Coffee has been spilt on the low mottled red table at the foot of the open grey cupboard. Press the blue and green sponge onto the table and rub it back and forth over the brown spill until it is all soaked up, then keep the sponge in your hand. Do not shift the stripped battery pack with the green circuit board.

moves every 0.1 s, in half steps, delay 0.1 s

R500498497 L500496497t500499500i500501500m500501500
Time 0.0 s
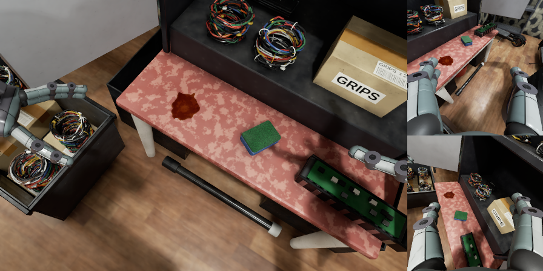C565 R574569287464541584578465551126t500425646i512574647m488574647e581607166 L449617306591542501502498400126t500575645i512426647m488426647e352596219

L516500500500498500500t500495500i500505500m500505500
R499496498 L539504504500496500500
L565508506500494503500t500495500i500505500m500505500
L586512509501490504500t500496500i500504500m500504500
L600516510501486504500t500496500i500504500m500504500
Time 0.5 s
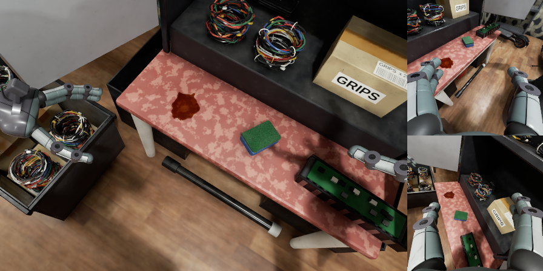C565 R574569288464542583578465551126t500425646i512574647m488574647e581607167 L461619308590544505507498400119t500569646i512432647m488432647e353597226

L604520509498484504500t500497501i500503501m500503501
L607520510498484504500t500487503i500510502m500510502e552550550
L606522511501482504500t500499500i500502500m500502500e576568535
L607524510501482504500t500491502i500508501m500508501e598576520
L607526510499482506500t500506498i500496499m500496499
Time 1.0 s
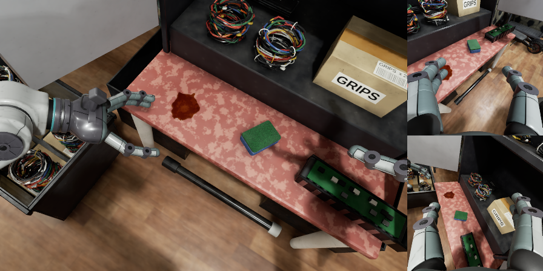C565 R574569288464542583578465551126t500425646i512574647m488574647e582607167 L489626311586547517521498402105t500562647i512439648m488439648e367611236

L607526510499480506500
L606528511499480506500i500494499m500494499
L606530511499482506500i500497499m500497499
L604530512501482504500
L603534511501484504500
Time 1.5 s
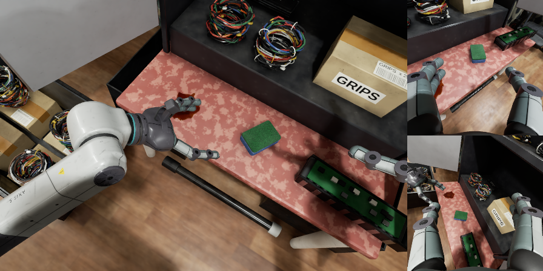C565 R574569287464542583578465551126t500425646i512574647m488574647e581607167 L517635314580552531537498407113t500566646i512435647m488435647e400625234

L601534509499484506500
L590530508501486504500
L580528509501490504500
L558522507500492503500
L538514505
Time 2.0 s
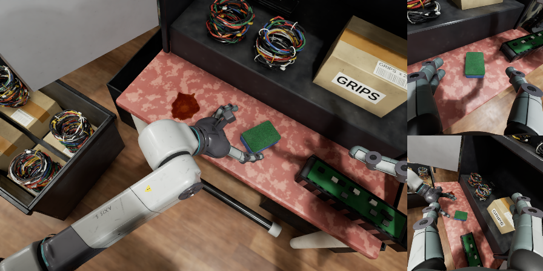C565 R575569287464541584578465551126t500425646i512574647m488574647e581607167 L539643316574555538546500411114t500566646i512435647m488435647e423627231

L520506502
L506500501
hold
hold
hold
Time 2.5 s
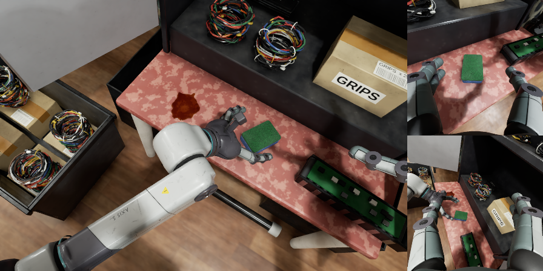C565 R574569287464541584578465551126t500425646i512574647m488574647e581607166 L543644317574555539547500412114t500566646i512435647m488435647e429626231

hold
L497496500
L496494501
hold
L497496500
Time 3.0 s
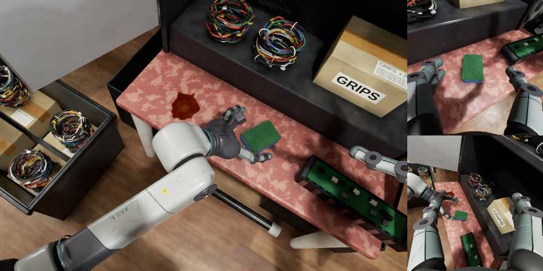C565 R575569287464541584578465551126t500425646i512574647m488574647e581607166 L542644317574555539547500412114t500566646i512435647m488435647e428626231

hold
hold
L507508505t500496500i500503500m500503500
L517522512t500490500i500509500m500509500
L527534519t500488500i500512500m500512500
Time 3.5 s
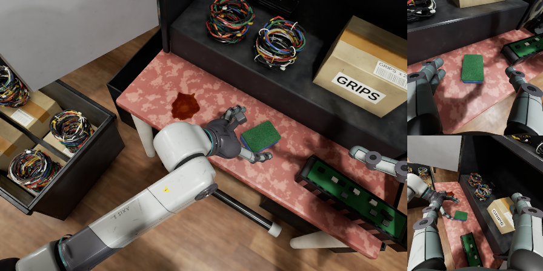C565 R574569287464541584578465551126t500425646i512574647m488574647e581607166 L544646317574555539547500412111t500564646i512437647m488437647e429626232

L531540521t500497501i500502501m500502501
L529544520502500499500t500489501i500508501m500508501e528492524
L525548518t500503500i500503500m500503500e525492524
L520546515t500501499i500502499m500502499e522494520
L513538510t500501499i500501499m500501499e520494515
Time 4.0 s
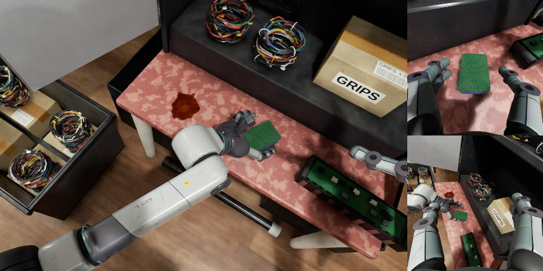C565 R575569287464541584578465551126t500425646i512574647m488574647e581607166 L552659323574554540547500412091t500556646i512447647m488447647e436624237

L507528505t500493500i500504500m500504500e513496510
L504516502t500481500i500514500m500514500e509496508
L500508500t500499500i500501500m500501500e505498506
Li500497500m500497500e504498505
Lt500509499
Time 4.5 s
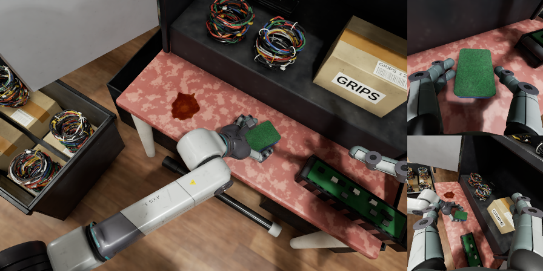C565 R575569287464541584578465551126t500425646i512574647m488574647e582607167 L553664324574554540547500412080t500549646i512452647m488452647e438624238

hold
Lt500497500i500502500m500502500
Lt500491500i500509500m500509500
Lt500486500i500511500m500511500
Lt500489500i500511500m500511500
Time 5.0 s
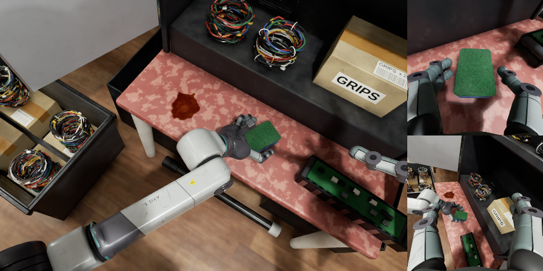C565 R575569287464541584578465551126t500425646i512574647m488574647e582607166 L553664324574554540547500412078t500548646i512453647m488453647e438624238

Li500511500m500511500
Lt500497500i500505500m500505500
Lt500497500i500505500m500505500
Lt500496500
Lt500499500i500501500m500501500
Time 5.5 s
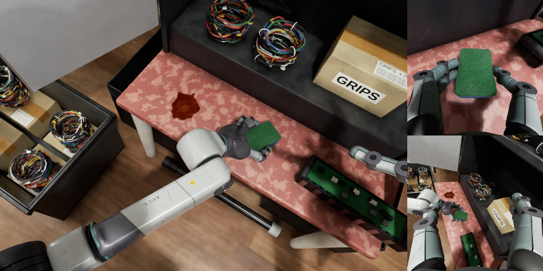C565 R575569287464541584578465551126t500425646i512574647m488574647e582607166 L553664324574554540547500412059t500539646i512464647m488463647e438624238

Lt500496499i500504499m500504499
Lt500492499i500507499m500507499
Lt500490498i500508498m500509498
L497494500t500491499i500507499
L490478501500498500500t500492499i500506499m500508499
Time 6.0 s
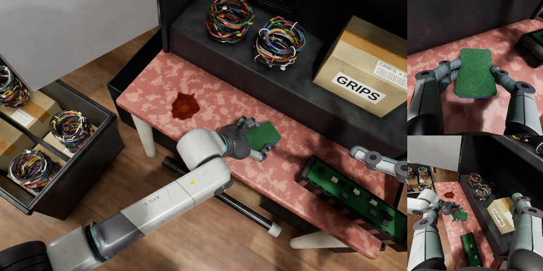C565 R575569287464541584578465551126t500425646i512574647m488574647e582607166 L553664324574554540547500412048t500534645i512469646m488467646e438624238

L477460504500496500500t500495500i500504500m500505500
L456452516500492500500t500497500i500502500
L435452528500488500500t500498500e469506497
L421464537500484500500t500498500e465506495
L415476542500482500500t500499500i500501500m500503500
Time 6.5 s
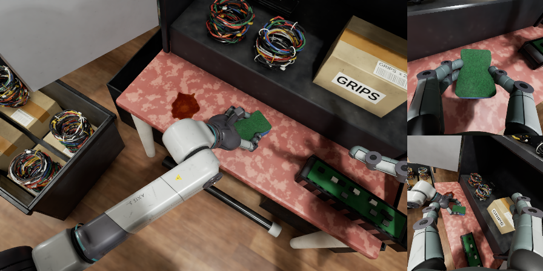C565 R575569287464541584578465551126t500425646i512574647m488574647e581607167 L543655328571555545553500415046t500533645i512471646m488468647e433625236

L414490543500480500500
L409496547502478499500i500500501
L414508543500480500500
L418516542500482500500t500498500m500503500e476502499
L436526535500488500500
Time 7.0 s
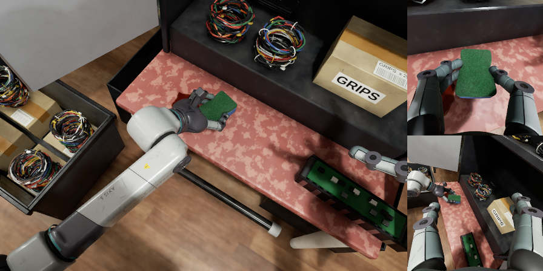C565 R575569287464541584578465551126t500425646i512574647m488574647e581607166 L518655342561555557568500427049t500534646i512470647m488467647e424627232

L451532525500492500500i500501499
L470530514t500498499m500503499
L487522506
L496510501
Lt500498500
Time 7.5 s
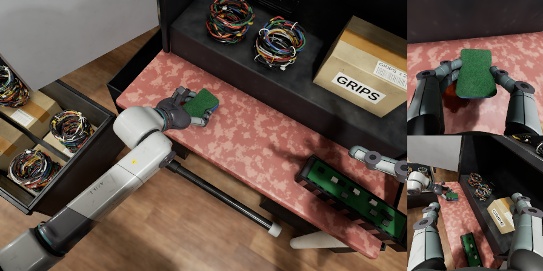C565 R574569287464541583578465551126t500425646i512574647m488574647e581607166 L511662346559555559571500430050t500535645i512469646m488467647e421627233

hold
hold
hold
hold
L500496500
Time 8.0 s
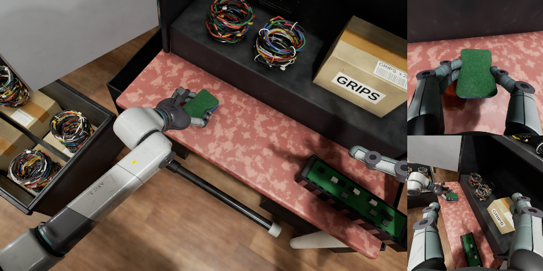C565 R574569287464541584578465551126t500425646i512574647m488574647e581607166 L511662346559555559571500430050t500536646i512469646m488467647e421627233

hold
L500496500
hold
hold
L499500498
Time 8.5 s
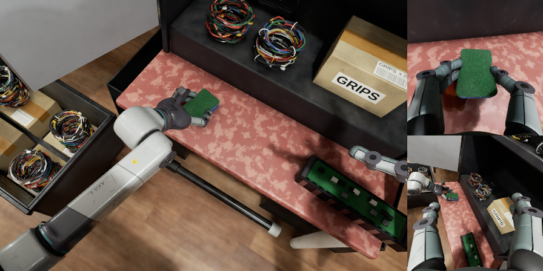C565 R574569287464541584578465551126t500425646i512574647m488574647e581607166 L511662346559555559571500430050t500536646i512469646m488467647e422627233

L496508501
L493518504
L493518504
L494514502
L483508511
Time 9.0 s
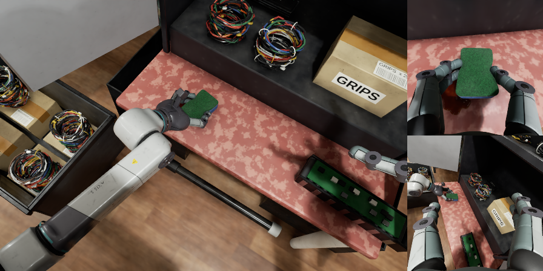C565 R574569287464541584578465551126t500425646i512574647m488574647e581607166 L511665346559554560571500429050t500536646i512469646m488468647e421627233

L469504526
L449502545
L438502554
L441502552
R499496498 L458502537
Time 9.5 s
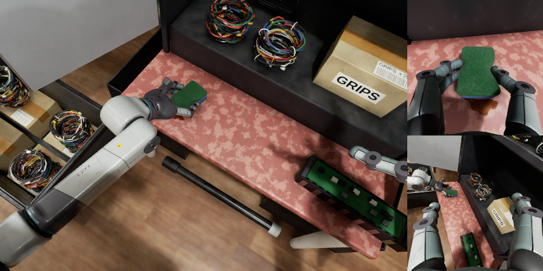C565 R574569287464541583578465551126t500425646i512574647m488574647e581607166 L500665357559554559571500429051t500537646i512469646m488468646e413626242

L488502507
L517500480
L542502454
L557502437
L548502439500500500500
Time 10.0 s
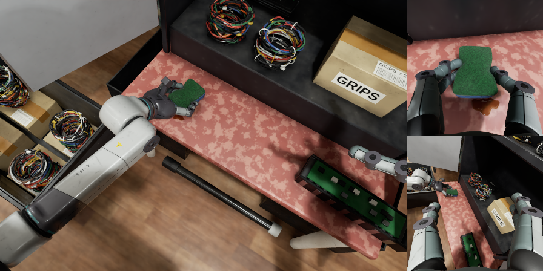C565 R574569287464541583578465551126t500425646i512574647m488574647e581607166 L505666352559554560571500430051t500535646i512468646m488466647e418626237

L531502453
R497498500 L502504480
L472502507
L446504532
R497496500 L429504546
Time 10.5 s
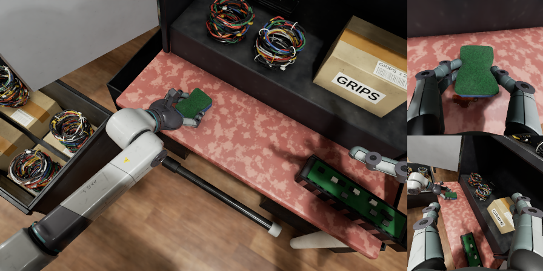C565 R575569287464541584578465551126t500425646i512574647m488574647e581607166 L504666349559554560571500429051t500537646i512469646m488468646e417627234

L432502544
L449502529
L482502500
L510502471
L536502446
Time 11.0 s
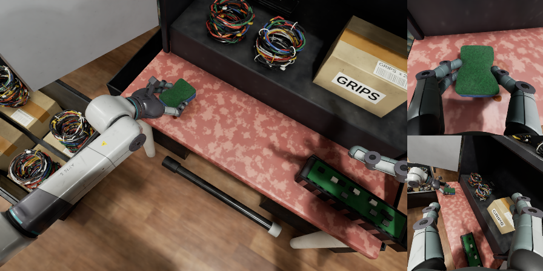C565 R574569288464542583578465551126t500425646i512574647m488574647e581607166 L495666353559554560571500430051t500536646i512468646m488467647e410626237

L550502432
L546504436
L530504452
L502504480
L474504506
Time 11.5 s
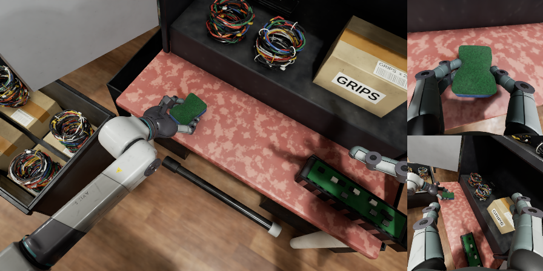C565 R575569287464541584578465551126t500425646i512574647m488574647e581607166 L503666342559554560571500430051t500535646i512468646m488466647e417627226

L447504534
L434504549
L439504548
L456504534
L488502507
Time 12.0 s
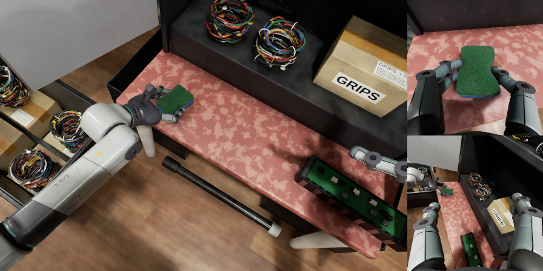C565 R574569287464541584578465551126t500425646i512574647m488574647e581607166 L491666351559554560571500429050t500537646i512469646m488470646e407626235

L517502480
L545504454
L559504440
L555502444
L542502457
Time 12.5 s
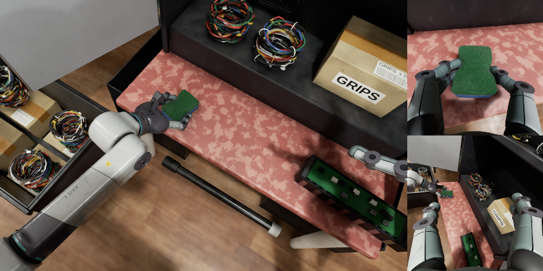C565 R574569287464541584578465551126t500425646i512574647m488574647e581607166 L500666342559554560571500430051t500535646i512468646m488466647e415627226

L524502475
hold
hold
hold
L493478501
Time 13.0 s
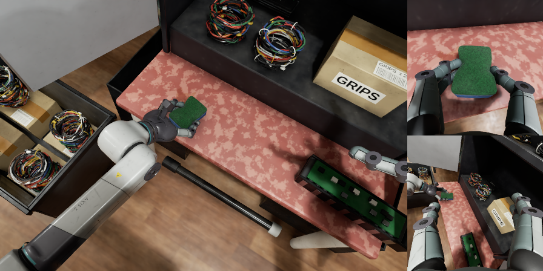C565 R575569287464541584578465551126t500425646i512574647m488574647e581607166 L503666339559554560571500430051t500535646i512468646m488466647e418627224

L480456504
L458442512
L437440521
L424446527
L415452529
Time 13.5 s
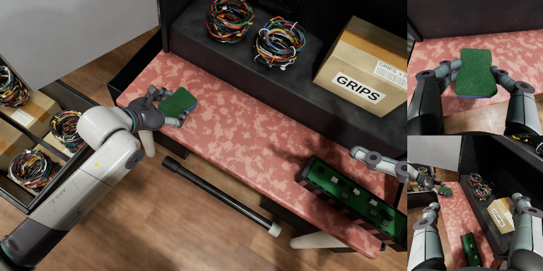C565 R574569287464541584578465551126t500425646i512574647m488574647e581607166 L491653344559554560571500430051t500535646i512469646m488466647e408626227

L420464525
L430470525
L450480518
L465486511e472492516
Le485496513
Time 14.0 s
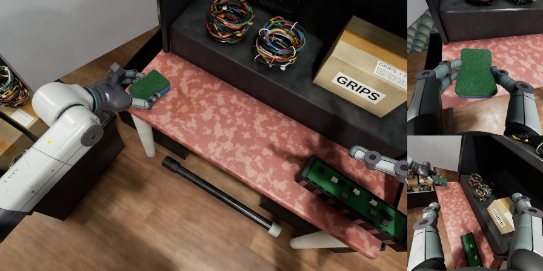C565 R574569287464541584578465551126t500425646i512574647m488574647e581607166 L475647350559554560571500430051t500535646i512469646m488467647e395624231

L496496501
hold
hold
hold
hold
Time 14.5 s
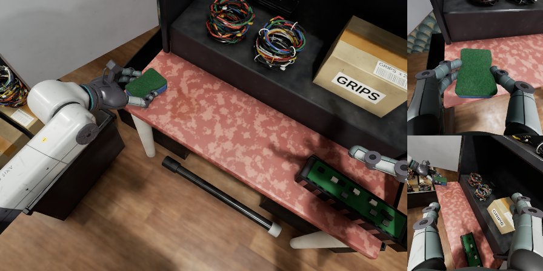C565 R574569287464541584578465551126t500425646i512574647m488574647e582607166 L475647350559554560571500430051t500535646i512469646m488467647e394624231

hold
hold
hold
hold
hold
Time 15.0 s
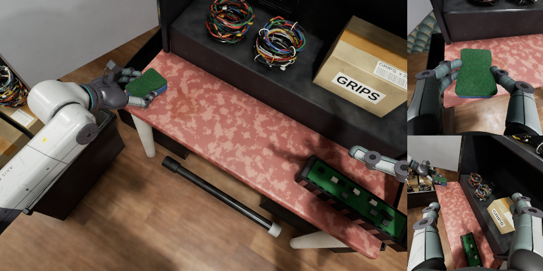C565 R574569287464541583578465551126t500425646i512574647m488574647e582607166 L475647350559554560571500430051t500535646i512469646m488467647e394624231

hold
hold
hold
hold
hold
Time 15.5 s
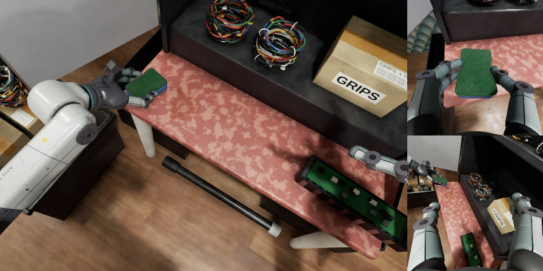C565 R574569287464541583578465551126t500425646i512574647m488574647e582607166 L475647350559554560571500430051t500535646i512469646m488467647e394624231

done
